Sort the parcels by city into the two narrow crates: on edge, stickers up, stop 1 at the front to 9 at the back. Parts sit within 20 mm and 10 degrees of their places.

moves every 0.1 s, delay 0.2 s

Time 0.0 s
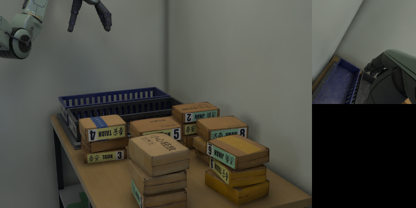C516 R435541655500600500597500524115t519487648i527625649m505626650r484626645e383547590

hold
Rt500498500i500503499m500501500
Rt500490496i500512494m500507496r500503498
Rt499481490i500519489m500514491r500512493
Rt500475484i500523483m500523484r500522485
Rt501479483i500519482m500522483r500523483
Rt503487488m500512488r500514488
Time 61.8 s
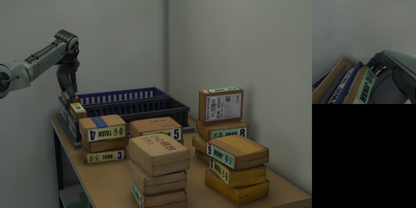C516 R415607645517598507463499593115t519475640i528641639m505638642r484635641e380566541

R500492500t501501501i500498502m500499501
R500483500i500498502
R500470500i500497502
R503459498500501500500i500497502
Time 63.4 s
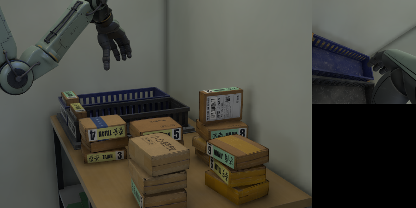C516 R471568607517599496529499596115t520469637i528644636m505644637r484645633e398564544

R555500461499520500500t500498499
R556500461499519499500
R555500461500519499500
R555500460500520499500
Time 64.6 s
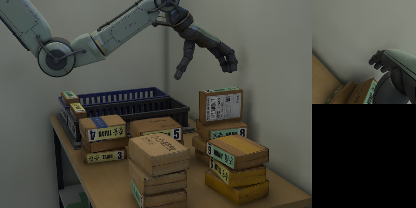C516 R540570560507599485591500542115t520466635i528646635m505646636r484646631e433548539

R511507492500504498500
R503503497
hold
hold
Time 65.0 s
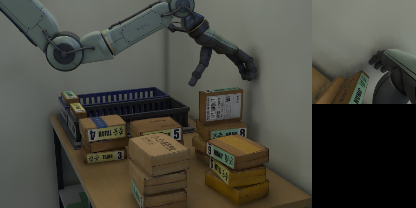C516 R546573555507599484594499535115t520466635i528646635m505646636r484646631e436546538

R500500500
hold
R500502500
R500505500
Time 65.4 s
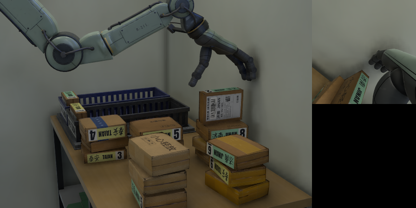C516 R547574555507599484594499535115t520466635i528646635m505646636r484646631e436546538

R500510500
R501515500
R501515500
R500510500
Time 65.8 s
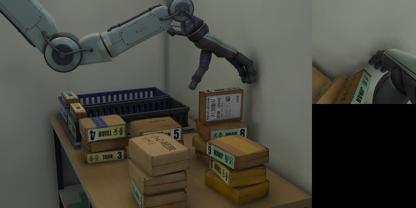C516 R547579555507599484594499535115t520466635i528646635m505646636r484646631e435547538

R499506500
hold
hold
Rt500502501i500499501m500498501r500499501
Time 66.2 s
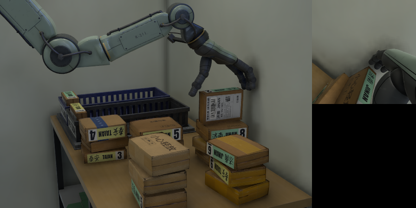C516 R547581555507599484594499535115t520466635i528646635m505646636r484646631e434547537

R500500500499500500500t500506503i500495504m500495504r500496504
hold
Ri500495504m500496504r500496504
Rt500501500i500495504m500495504r500495504
Ri500495504m500495504r500494504
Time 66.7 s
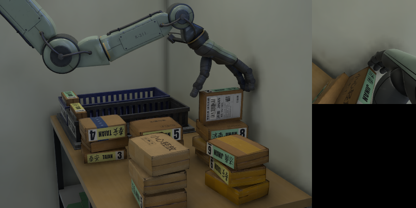C516 R547581555507598483594499535115t520472638i527640639m505641640r484642636e434547538

Rt500501501i500495504m500494504r500494504
Rt500503502i500494503m500495503r500494504
Rt500504503i500493504m500494503r500495503
Rt500505503i500499501m500495503r500494503
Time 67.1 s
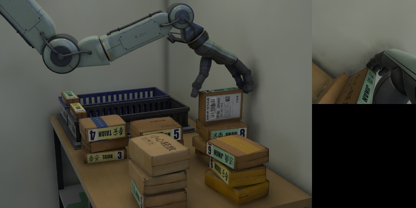C516 R547581555507598483594499535115t520473639i527635643m505635645r484635641e434547538

Rt500504503m500495503r500495503
R500501500t500499499m500495503r500495503
Rt500504501i500493503m500499500r500496502
Rt500511503i500490503m500498499
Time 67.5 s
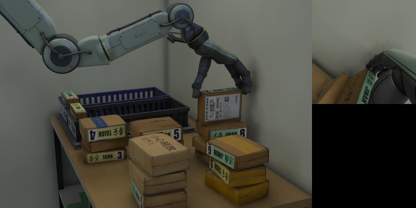C516 R547581555507598483594499535115t519475641i527634645m505630648r484628645e434547538

Rt500517505i500489503m500496499
Rt500514504m500495500
Rt500511503i499489504m500493501
Rt500509502
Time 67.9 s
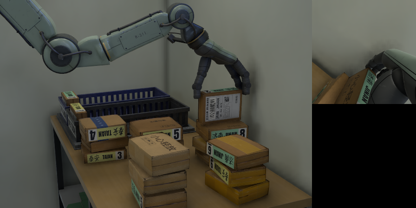C516 R546581555506598483594500535115t520482644i528632645m505631647r484626645e434547538

Ri499488504
R501499500
R500494501
R499488502501499499500
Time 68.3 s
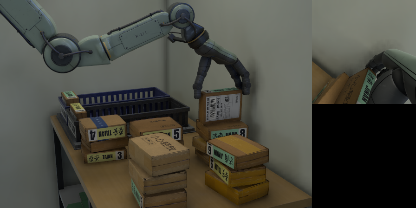C516 R547581555506598483594500535115t520482644i527633645m505631647r484626645e435547538

R490482508500496499500t498507501
R479479516500492499500
R466485528500488500500
R456494537500484501500
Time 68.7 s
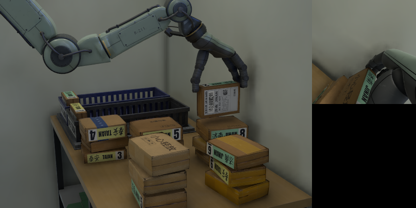C516 R542574559509598484591499541115t520482644i527632645m505631647r484626645e433548538

R451500540500481501500
R450501541500480501500
R449501541500481501500
R449501541500481501500
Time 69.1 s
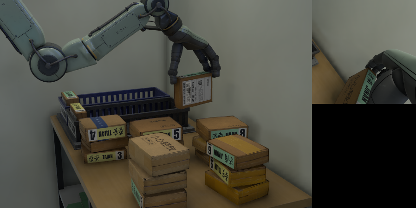C516 R522572575513598487577499564115t520482644i527632645m505631647r484626645e420555541

R449501542500480502500
R449501542500480502500
R450501541500481501500
R450500541500481501500t497506501i500487504m501492501
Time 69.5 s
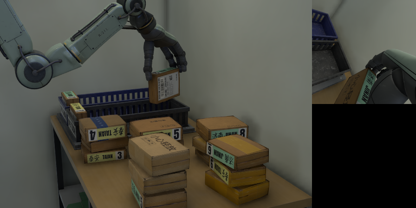C516 R499572593516598490555500584115t520482644i527632645m505631647r484626645e409560543

R449500541500481501500
R449501541500480501500
R450501541500480501500
R449500541500481502500
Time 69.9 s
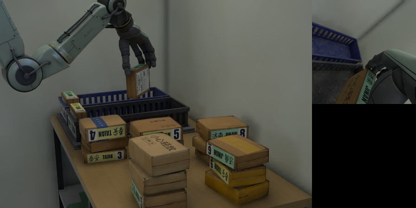C516 R474572613519598495524500597115t519481644i528631645m505630647r484626645e401562546

R449500542501481502500
R450501542501480501500
R450501541500480501500
R450501541500480501500
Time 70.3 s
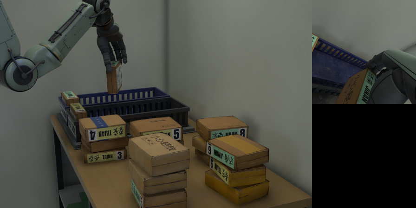C516 R454573628519598500499501600115t519481644i528631645m505630647r484626645e396563550

R452505540500481501500
R455511536501483501500t500506501i499489504m500493502
R466513527501487501500
R479512517501492501500
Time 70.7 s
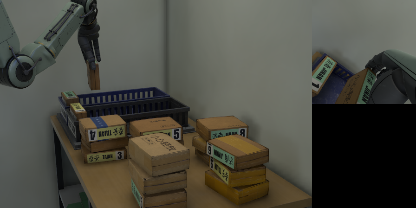C516 R433575645518598504471501596115t519481643i528631645m505630647r484626645e393562556

R490506508501496501500
R497502502
hold
hold
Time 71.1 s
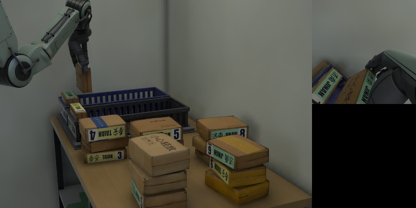C516 R427578650517598506464501593115t520481643i528631646m505630648r484626645e392562557

R499506500501500500500
R499514501
R500524501501500500500
R500531500
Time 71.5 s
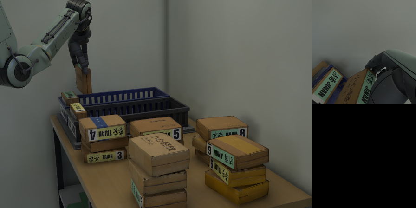C516 R427583650517598507464500593115t520481643i528631646m505630648r484626645e391563555

R500534499
R500535499
R499534500
R499531500
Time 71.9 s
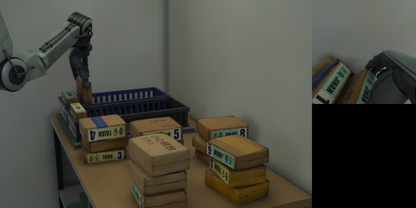C516 R427598650517598507464499593115t520481643i528631646m505630648r484626645e388564551

R497524499
R495514498
R493506497
R493502497
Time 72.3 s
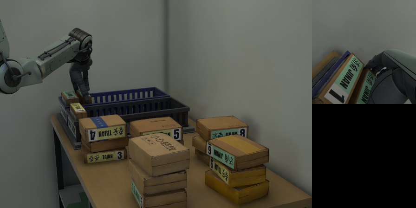C516 R426607650517598507464499593115t520481643i528631646m505630648r484626645e386565548

R496502498
R498503499
hold
hold
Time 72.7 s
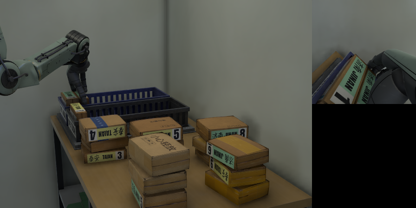C516 R424608649517598508464498593115t519481643i527631646m505630648r484626645e385565546

Rt500504501i500494502m501497501
Rt501500500i500500501m501500500
R500501499t500499500i500501500m500501500r500501500
R500500499t500499499i500499499m500501499
Ri500498499r500502499
R500499499t500499499i500500499m500501499r500502499
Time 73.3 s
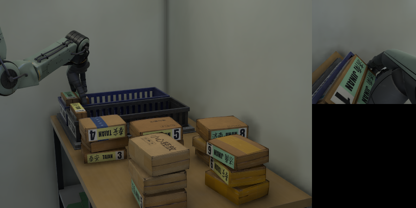C516 R424608649517598508464499593115t519478642i527634645m504632647r484627645e385565546

Rt507495497i500505497m500505496r500506497
Rt503492495i500509494m501510492r500511493
Rt498493496i500507495m501508494r500509494
Rt496498498i500503498r500508494
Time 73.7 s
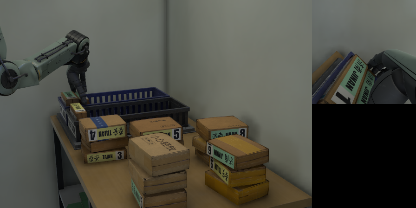C516 R424607648517598507464499593115t523473639i527638641m505637642r484633642e385565546

R500498500t498501500m500501500r500505496
R500492500
R500484500
R502471496500502500500
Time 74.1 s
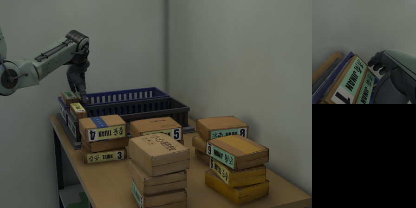C516 R424607648517598507464499593115t519472638i527641639m505641640r484641636e385565546

R506461489500506500500
R513460474500515500500t500499500
R519465459500523500500
R524477448500528500500t500499500
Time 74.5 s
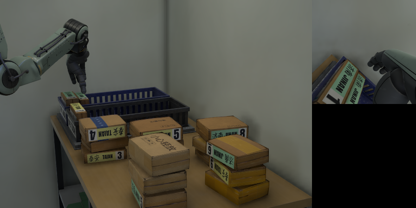C516 R426593645518598507471499596115t520472638i527641639m505642640r484642635e385566545

R527489443499531500500t500498499i500501499m500501499r500501499
R528497442499533500500t500494497i500505496m500505496r500505496
R528500442499533500500i500505496
R528501442498533499500
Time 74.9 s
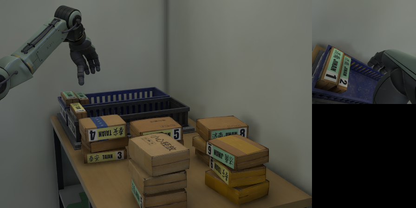C516 R437584622518598499514498599115t520470637i527642639m505642639r484643635e377567532

R529501442498533499500
R529501442498533500500
R529501441498532500500
R529501441498532499500
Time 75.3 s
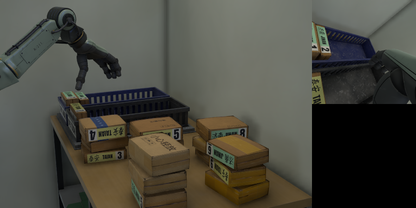C516 R452584593514598489565499576115t519465635i527646635m505646636r484647631e369567525

R529500441498533499500
R529500441498533499500
R529501441498533499500
R529501441498533500500
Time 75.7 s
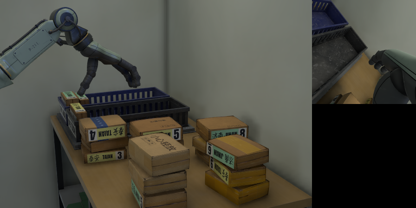C516 R465584567507598483593500536115t519465635i527646635m505647636r484647631e368567526

R530501441498533500500
R530501441498533500500
R529500441498532500500
R529500440498532500500
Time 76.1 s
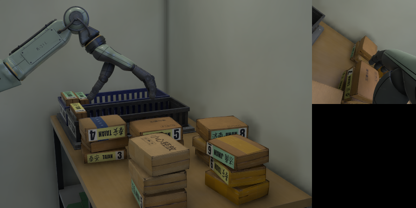C516 R478584542497598482599501486115t519465635i527646635m505647636r484647631e377567530

R530500439498533500500
R530500440498533500500
R529501440498532500500
R528505442498531500500
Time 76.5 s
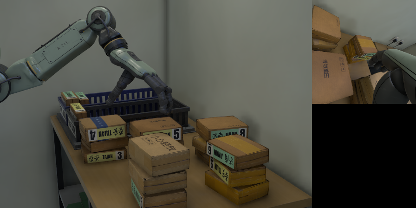C516 R489584519488598484584501445115t519465635i527646635m505647636r484647631e395565531

R526509446498529500500
R519511459498522500500
R512511474499514499500
R505507488499506499500
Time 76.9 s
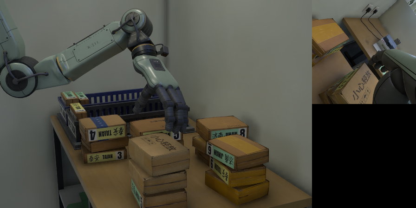C516 R502587494481598491549501413115t519465635i527646635m505647636r484647631e413560527

hold
R500500500
hold
hold
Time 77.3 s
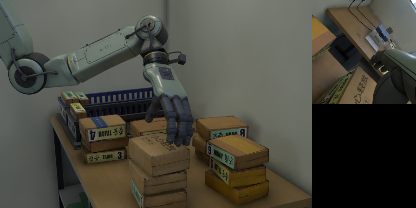C516 R503589491481598491544501410115t519465635i527646635m505647636r484647631e415559526

hold
R499504500
R498508499i500500499r500501500
R496514498
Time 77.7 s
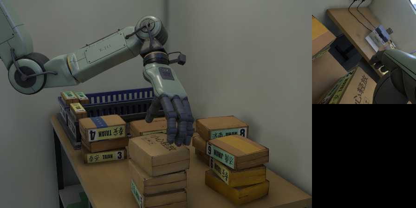C516 R503589491481598491544500410115t519465635i527646635m505647636r484647631e415559527

R495518497
R496516497
R498510499
R499505500
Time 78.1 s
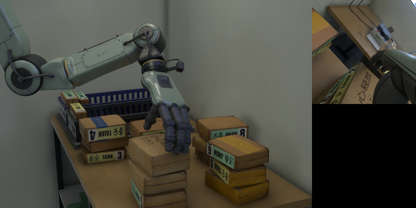C516 R502596490481598491544500410115t519465635i527646634m505647636r484648631e412560526

hold
hold
Rt500502501i500499501m500498502r500497502
Rt500505503i500496504m500495504r500493505
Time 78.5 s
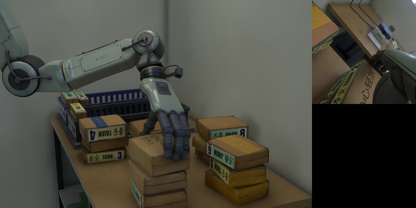C516 R501598490481598491544500410115t519465635i527646634m505646636r484648631e411560526

Rm500495504
Ri500495504m500494504r500494504
Ri500494504m500495504r500495504
Rt500501500i500495504m500495504r500495503
Rt500502501i500498502m500495504r500495503
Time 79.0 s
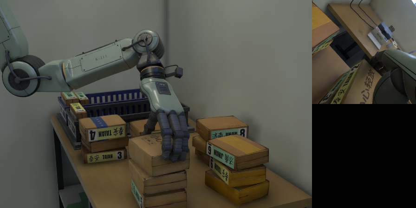C516 R501598490481598491544500410115t519470638i527640639m505639642r484639637e411560526

Rt500504502i500501499m500494503r500495503
Rt500505503m500494503r500496503
Ri500498501m500498500r500501500
Rt500505502i500494503m500497500r500499500
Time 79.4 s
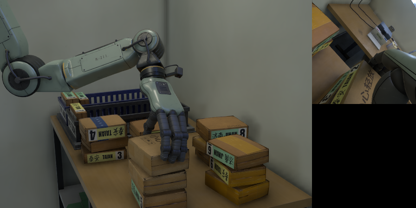C516 R501598490482598491544500410115t519474640i527640640m505635645r484635641e411560526

Rt500511503i500491504m500495500r500497501
Rt501514505i500491504m500493502
Rt500512504m500493502
Rt500512504i500492503m500492502r500496501
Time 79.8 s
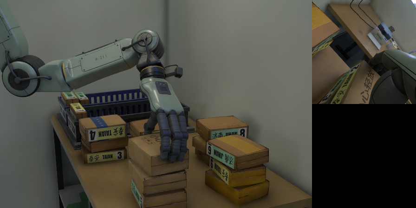C516 R501598490482598491544500410115t520477641i527636642m505634645r484634641e411560526

Rt499512504i500492503
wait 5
R500494500
R500485500
R501471500500501499500t498510503r501498501
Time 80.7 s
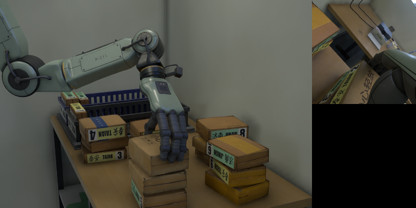C516 R501597490481598491544500410115t520478642i527635642m505633645r484633641e411560526

R503459500501501498500
R508452501503503492500
R514452502506506486500
R519459503508509480500t497510503m501492502r500496501
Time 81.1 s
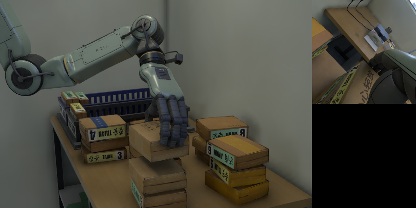C516 R503581490488599494542500409115t520478642i527635643m505633645r484633641e415559526

R523469504509511474500
R524482505508511472500
R524493505507511472500
R524500506506511471500
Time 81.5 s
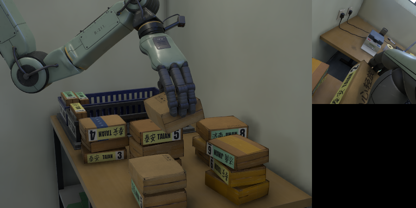C516 R514567493524597506527500404115t519478642i527635643m505633646r484633641e416558525

R525502507504511470500
R525503507503511471500
R524504507502511471500
R522504507500510474500
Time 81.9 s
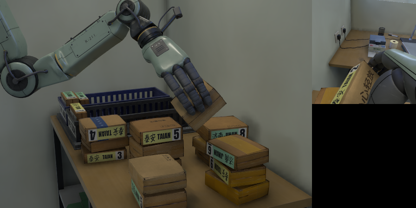C516 R526566495559580507512499401115t519478642i527635643m505633646r484633641e407562527

R520504507499509477500
R519504506499508478500
R517507506499507480500t499509502r500497501
R515508505499506483500
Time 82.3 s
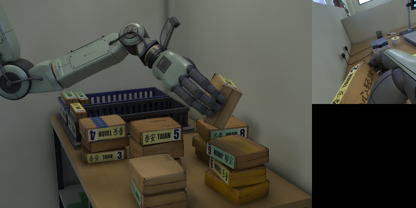C516 R537567498585552497497499400115t519478642i527635643m505633646r484633641e403563530

R515509505498506484500
R513510504498505486500
R510512504499504489500
R506507502500502493500
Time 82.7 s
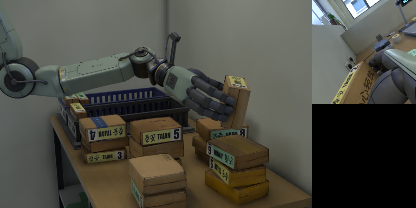C516 R545571500596527487487499401115t519479642i527635643m505633646r484633641e407562532

hold
R499499500
hold
hold
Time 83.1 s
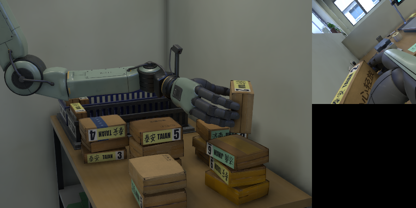C516 R547572500597520485485500401115t519479642i527635643m505633646r484633641e409561532

hold
R500501500t500507502m500491502r500496501
R500507500e501507500
R500514500e501515500
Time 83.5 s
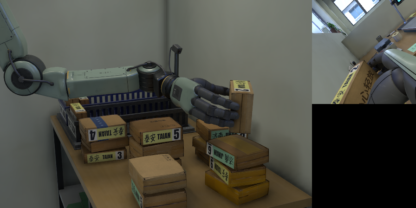C516 R546572500597521485485500401115t519479642i527635643m505633646r484633641e409561532

R500517500e500519500
R500513500e500516500
R499507500e500508500
R499501500e500502500
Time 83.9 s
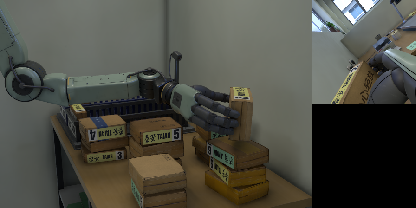C516 R547579500597521485485500401115t520478642i527635643m505633646r483633641e409568532

hold
hold
R500501500
R500502500
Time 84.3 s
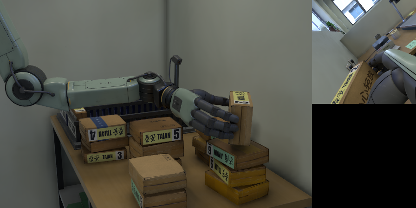C516 R546580500597521485485500401115t520478642i527635643m505633646r483633641e409568532

hold
R499501500
hold
hold
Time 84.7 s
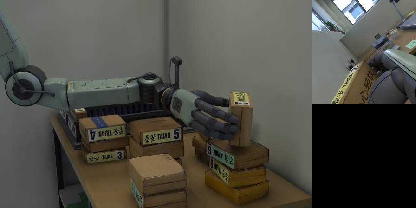C516 R546581500597521485485500401115t520478642i527635643m505633646r483633641e409568532

Rt498507502i499493503m502491502r501497501
hold
R500500501
R500502501499501499500
R499504501
R498506503499500499500
